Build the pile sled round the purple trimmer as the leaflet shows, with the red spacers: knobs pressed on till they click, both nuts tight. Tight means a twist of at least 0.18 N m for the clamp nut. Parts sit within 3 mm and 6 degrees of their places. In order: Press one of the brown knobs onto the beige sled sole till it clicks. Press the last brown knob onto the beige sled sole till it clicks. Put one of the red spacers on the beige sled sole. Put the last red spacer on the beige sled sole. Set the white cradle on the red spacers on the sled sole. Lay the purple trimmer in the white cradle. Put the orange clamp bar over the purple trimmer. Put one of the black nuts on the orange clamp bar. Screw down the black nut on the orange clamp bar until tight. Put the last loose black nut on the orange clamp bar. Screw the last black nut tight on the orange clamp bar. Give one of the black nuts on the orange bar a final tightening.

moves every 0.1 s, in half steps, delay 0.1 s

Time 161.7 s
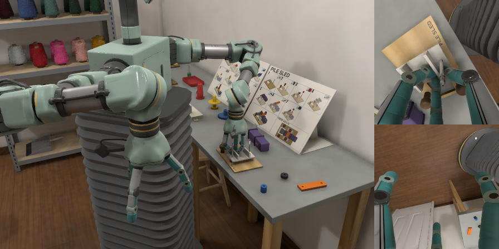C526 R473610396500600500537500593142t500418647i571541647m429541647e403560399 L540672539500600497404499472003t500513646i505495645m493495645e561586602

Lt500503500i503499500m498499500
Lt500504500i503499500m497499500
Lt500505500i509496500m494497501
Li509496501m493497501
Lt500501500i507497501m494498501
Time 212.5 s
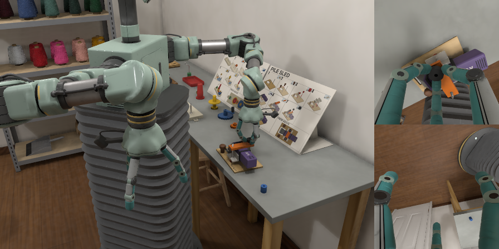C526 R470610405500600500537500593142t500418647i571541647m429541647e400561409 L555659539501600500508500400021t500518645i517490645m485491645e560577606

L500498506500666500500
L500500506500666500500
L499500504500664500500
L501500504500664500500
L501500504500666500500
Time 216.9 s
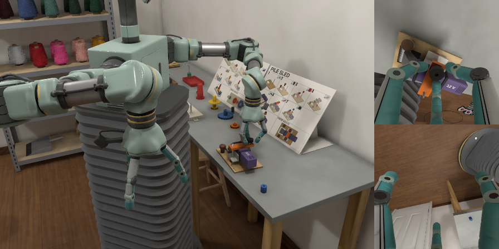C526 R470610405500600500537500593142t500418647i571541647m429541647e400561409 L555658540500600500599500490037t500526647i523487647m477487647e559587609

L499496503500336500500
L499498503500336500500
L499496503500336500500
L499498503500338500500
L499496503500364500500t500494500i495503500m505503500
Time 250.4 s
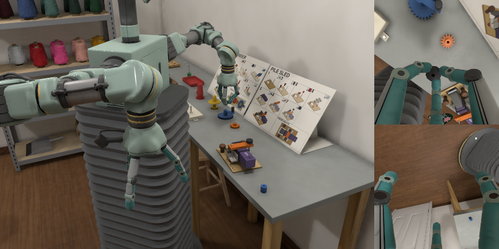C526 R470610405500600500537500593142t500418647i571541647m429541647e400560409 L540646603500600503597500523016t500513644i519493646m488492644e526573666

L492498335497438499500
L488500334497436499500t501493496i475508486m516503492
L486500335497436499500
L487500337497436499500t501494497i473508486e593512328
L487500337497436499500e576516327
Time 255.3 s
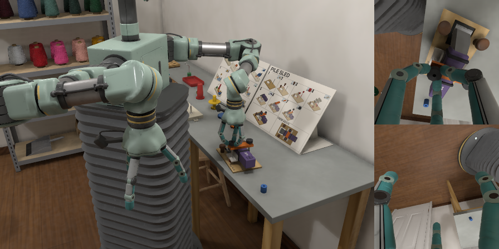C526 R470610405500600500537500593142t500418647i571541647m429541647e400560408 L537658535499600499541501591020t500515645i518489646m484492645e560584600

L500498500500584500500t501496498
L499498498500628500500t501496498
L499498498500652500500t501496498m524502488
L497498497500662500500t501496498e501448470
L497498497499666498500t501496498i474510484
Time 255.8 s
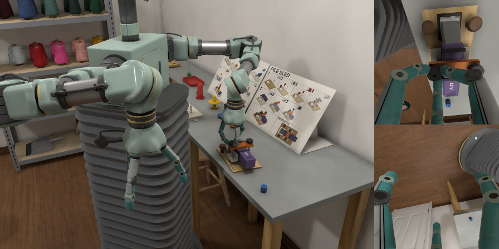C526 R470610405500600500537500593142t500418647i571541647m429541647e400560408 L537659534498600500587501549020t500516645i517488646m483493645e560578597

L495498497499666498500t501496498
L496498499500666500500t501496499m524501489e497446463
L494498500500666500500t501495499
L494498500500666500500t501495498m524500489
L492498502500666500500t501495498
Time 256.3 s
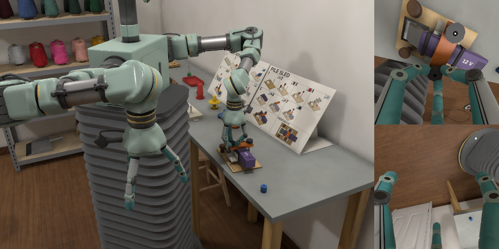C526 R470610405500600500537500593142t500418647i571541647m429541647e400560408 L537659534499600501582501443020t500516645i517488646m484493645e560567591

L492498502500666500500t501495498i475511485
L493498504500666500500t501495498
L494498506500666500500t501495498e490456474
L494498506500666500500t501495498e487454471
L494498508500666500500t501495498e487454473
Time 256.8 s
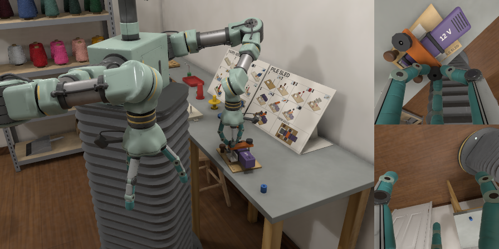C526 R470610405500600500537500593142t500418647i571541647m429541647e400560408 L536659534501600501484501401020t500516645i517488646m484493645e558558586

L494498508500666500500t501495498e485458473
L497498509500664500500t501495498e486460475
L499498509500664500500t501495498e486462475
L500498508500664500500t501495497e487462477
L500498508500666500500t501495497e483462472
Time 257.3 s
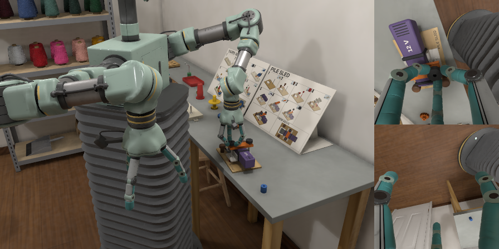C526 R470610405500600500537500593142t500418647i571541647m429541647e400560408 L535659534501600500404501470020t500516645i517488646m484493645e555550581

L502498508500666500500t501495497i475511484
L504498507500666500500t501495498
L504498507500664500500t501495498
L504498505500630500500t501495498i475512484
L504498505500582500500t501495498m523500489
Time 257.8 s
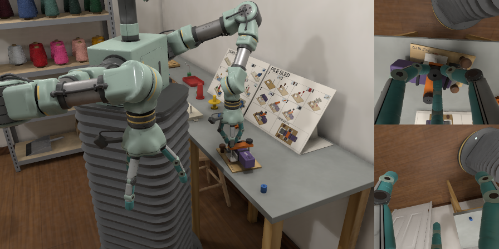C526 R470610405500600500537500593142t500418647i571541647m429541647e400560409 L536659535500600499431501573020t500516645i517489646m484493645e552544576

L501498504t501495498
Lt501495498
Lt501495498
Lt501495498
Lt501497499i482507491m514503494
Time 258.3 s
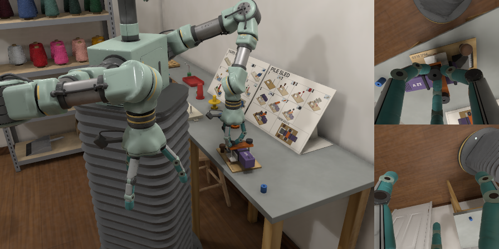C526 R470610405500600500537500593142t500418647i571541647m429541647e400560409 L536659535500600499452501588020t500516645i518489646m484493645e552543575

L499498503500498500500t500499500i495502499m504500499
L499498503500496500500t500501500i501500500m499499500e506510506
L499498503500492500500t500502500i502499500m498498500e510516512
L499500503500476500500t500504500i502498500m497498500e520532529
L499500503500434500500t500504500i502498500m497498500e534568561
L499500503500392500500e544608587
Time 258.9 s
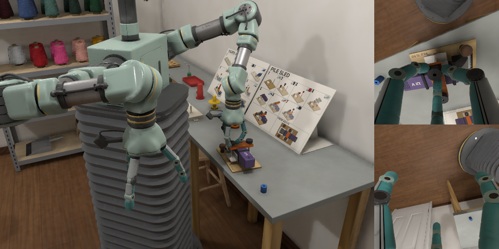C526 R470610405500600500537500593142t500418647i571541647m429541647e400560408 L536659535500600499442500581028t500520645i521487646m481491646e554547579

L499498503500358500500t500504500m497497500e540612586
L499496504500344500500t500504501m498497501
L499496503500340500500t500504501i501500500m498497501
L498496501500340500500
L497498499500340500500
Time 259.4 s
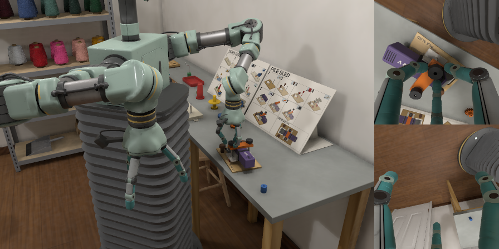C526 R470610405500600500537500593142t500418647i571541647m429541647e400560408 L536659535500600500400500495035t500525646i522487646m478488646e559564592

L498498501500338500500t500501500
L499498503498338501500
L499498503498338501500
L499498503498340501500
L499498503501340502500
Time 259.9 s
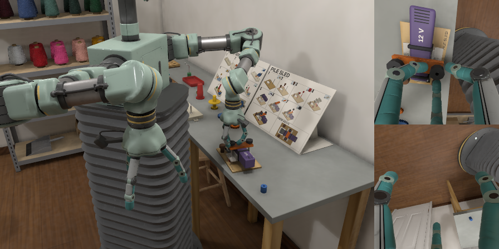C526 R470610405500600500537500593142t500418647i571541647m429541647e400560408 L536659535500600499458499409036t500526646i523487646m478487646e560574597

L498496501501342502500e500544513
L499496503501344502500e499534511
L498498501500344500500
L499498503500342500500
L498498501500340500500
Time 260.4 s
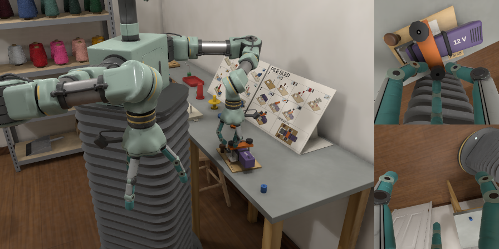C526 R470610405500600500537500593142t500418647i571541647m429541647e400560408 L536658535500600499559500419036t500526646i523487646m478487646e560582599

L499498503500338500500
L499498503501338502500
L499498503500338500500t500496500i496502500m504502500
L498498501500340500500
L498498501500340500500t500496500i496502500m504502500
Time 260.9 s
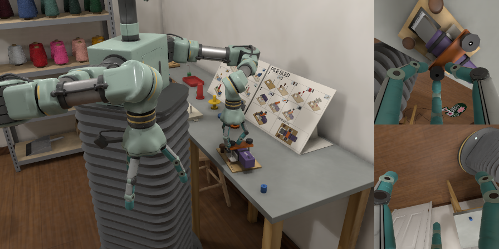C526 R470610405500600500537500593142t500418647i571541647m429541647e400560408 L536658535500600500599500515031t500523646i520488646m480489647e559593601

L498496501500340500500t500496500i496503500m504502500
L499496503500350500500t500496500i496503500m501501500
L499498503500388500500t500496500m499500500
L499498503500444500500t500495498i493504496m508505496
L499498503500526500500t500490495i484507491m517510491
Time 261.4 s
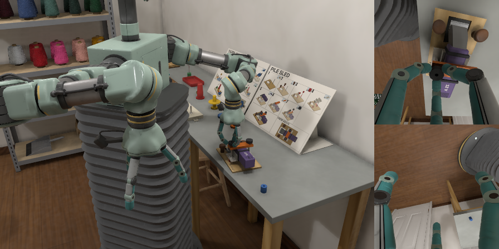C526 R470610405500600500537500593142t500418647i571541647m429541647e400560408 L536658535500600500551500586024t500519646i518491647m482489647e557602602

L498498501500594500500t500491495
L499498503500640500500i486505493
L499496503500658500500m516508492
L499496503500664500500t500490496i486506493m517507492e513434489
L498496501500664500500t500489495i484507492m519508490
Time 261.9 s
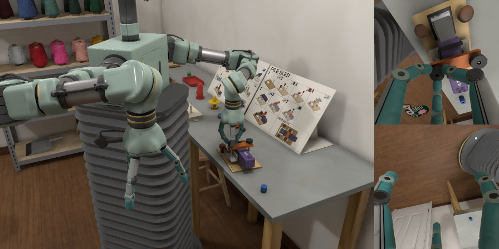C526 R470610405500600500537500593142t500418647i571541647m429541647e400560408 L536658535500600500597500523021t500518645i516491645m482491646e559594601

L498496501500666500500t500487494i482508490m521510488
L498496501500666500500t500486493i481509489m522510487
L499496503500666500500
L499496503500666500500t500487493i481508489
L497496503500664500500
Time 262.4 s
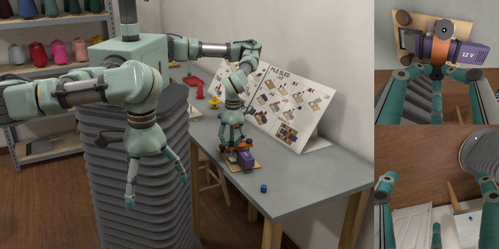C526 R470610405500600500537500593142t500418647i571541647m429541647e400560409 L536659534500600500563500423021t500518645i516492645m483491646e560582598

L497496503500666500500
L497496505500666500500
L499496504500666500500
L499496504500666500500
L501496502500664500500
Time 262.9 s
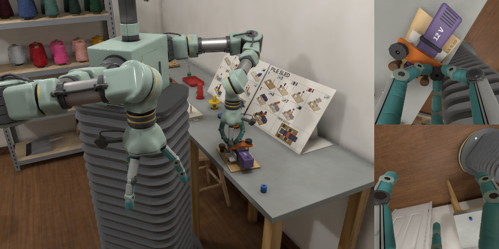C526 R470610405500600500537500593142t500418647i571541647m429541647e400560408 L536659535500600500458500409021t500518645i515492645m483491646e560572595

L501496502500664500500e496446474
L501496502500666500500m522509488
L501496502500666500500
L499498503500666500500
L499498503500666500500i481507490m523509487
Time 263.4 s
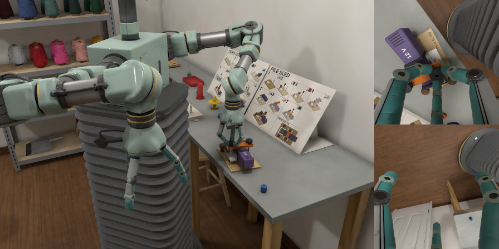C526 R470610405500600500537500593142t500418647i571541647m429541647e400560408 L536659534500600500400500497021t500518645i515491645m482491646e559563589

L499496504498666501500
L499496504500666500500
L501496504500654500500
L501496502500612500500
hold
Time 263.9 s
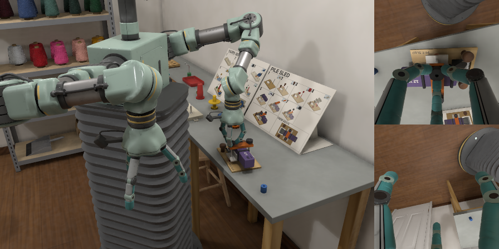C526 R470610405500600500537500593142t500418647i571541647m429541647e400560408 L536659535500600500448500586021t500518645i515491645m483491646e557555585

hold
Lt500493497i486504494m518505492
hold
Li487504494m517506492
Lt500497498i493502497m508503496
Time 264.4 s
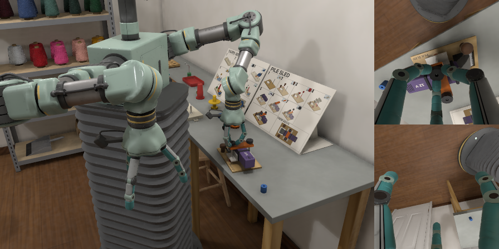C526 R470610405500600500537500593142t500418647i571541647m429541647e400560408 L536659535500600500458500591022t500519645i516491646m482490646e557554584

L499498503500498500500t500500499i499500500m500501500
L497498503500494500500t500501500i501499500m499500500
L497498503500490500500t500502500i502499500m498499500
L497498503500460500500t500503500i503498500m497498500e508530518
L499498503500416500500t500503500
L499498503500374500500
L499498504500350500500
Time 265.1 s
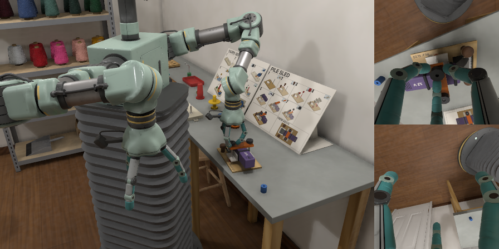C526 R470610405500600500537500593142t500418647i571541647m429541647e400560408 L536659534500600500436500577030t500522645i519489646m479488646e558559588

L499498503500340500500t500501501i502499500m499499500
L499498503500338500500t500502501i502498500
L499498503500336500500t500503501i502498500m499499500
L499498503499336498500i502499500
L499498503499336498500
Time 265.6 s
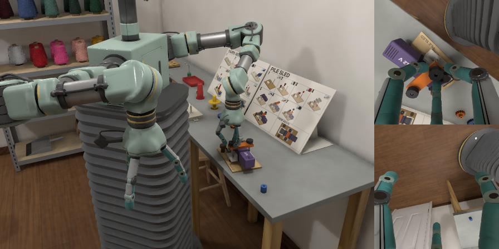C526 R470610405500600500537500593142t500418647i571541647m429541647e400560408 L536658534500600500402500481035t500525646i522487646m478487647e560568593

L499498503499336498500
L499498503500338500500
L499498503500338500500
L499498503500338500500e500544513
L499498503499340498500
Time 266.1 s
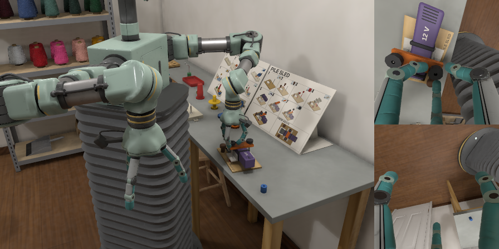C526 R470610405500600500537500593142t500418647i571541647m429541647e400560408 L536658535500600501473500404036t500526646i523487646m477487647e560578597

L501498502499342498500
L499498503500340500500
L499498503500340500500
L499498503500338500500
L499498503500338500500
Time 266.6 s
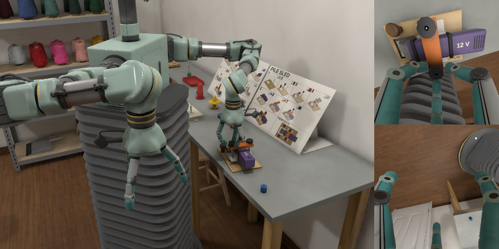C526 R470610405500600500537500593142t500418647i571541647m429541647e400560409 L536658534499600500572501430036t500526646i523487646m477487647e560587600

L499498503500336500500
L499498503500336500500t500495500i496502500m504502500
L499498503500336500500
L499498503499338498500m504502500
L499500503500338500500t500500501i496502500m504502500
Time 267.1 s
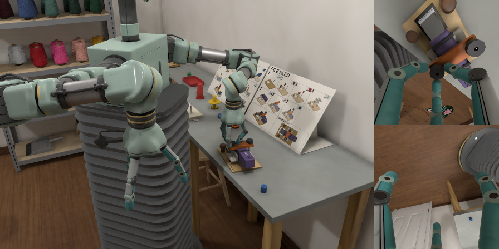C526 R470610405500600500537500593142t500418647i571541647m429541647e400560409 L536658534499600500594501533029t500522647i520488646m480489647e558599602

L498500501500362500500t500501500i496502500m504502500
L498498501500406500500t500499500i498501500m501501500
L499498503500476500500t500492497i493504497m508505496
L499498503500554500500t500485494i486508492m515509492
L499498503500614500500m514508492
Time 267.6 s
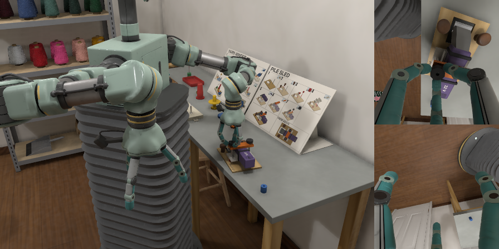C526 R470610405500600500537500593142t500418647i571541647m429541647e400560409 L536659534500600500552500585023t500521647i516491646m484491646e556604602

L498498501500650500500t500488495
L498496501500662500500
L498496501500666500500t500486494i486508492m515509492
L498496501500666500500t500485492i484510490m517510490
L499496503498666501500t500483492i482511489m519511489
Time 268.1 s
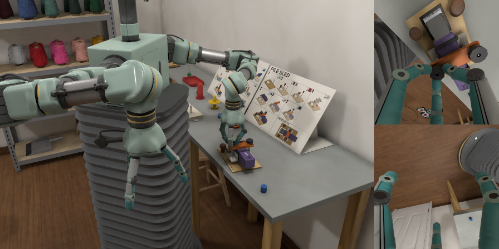C526 R470610405500600500537500593142t500418647i571541647m429541647e400560409 L536659534500600501600500503021t500520646i515491645m484491646e559593600

L499496503498666501500e508434487
L499496503498666501500m519511488
L499496503500666500500
L499496503500664500500
L499496503500664500500
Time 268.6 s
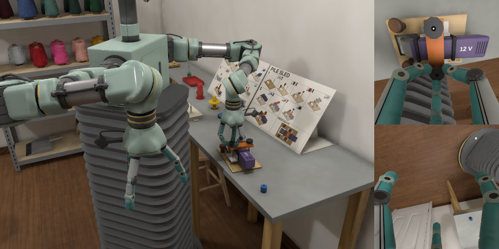C526 R470610405500600500537500593142t500418647i571541647m429541647e400560409 L536659534500600500547500412021t500520646i516491645m485490646e560581597

L499496503500664500500
L497496503500666500500
L497496503500666500500
L497496503500666500500
L499496503500666500500
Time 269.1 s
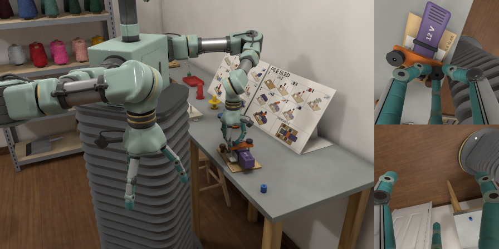C526 R470610405500600500537500593142t500418647i571541647m429541647e400560409 L536659534500600500441500419021t500519646i516491645m485490646e560571594

L499496503500666500500i481510489
L499496503500666500500
L499496503500666500500
L499496504500666500500
L499496504500666500500
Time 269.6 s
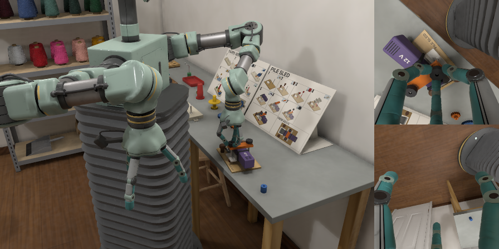C526 R470610405500600500537500593142t500418647i571541647m429541647e400560409 L536659534500600500402500517021t500519646i515491645m485490646e559562589

L499498504500666500500
L499496503500638500500
L499496503500592500500
hold
hold
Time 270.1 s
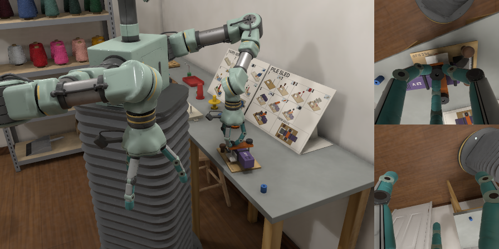C526 R470610405500600500537500593142t500418647i571541647m429541647e400560409 L536659534500600500455500589021t500519646i515491645m485490646e557556586

hold
hold
L501496502500498500500t500488495i485507492m514509492
L501496502500496500500t500496499i495502498m505503498
L499496503500492500500t500501500i501500500m499500500e501498496
L499498503500482500500t500502500i502499500m498499500e501500497
